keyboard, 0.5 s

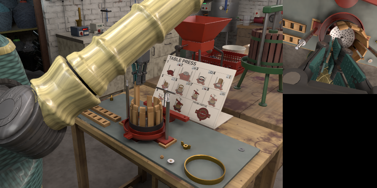R -10 400 1107, 0 100 1, 71 1 -70, 6. Base. Camera 652, 0 39 92, 100 0 0

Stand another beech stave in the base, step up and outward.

> f44 s2 x6
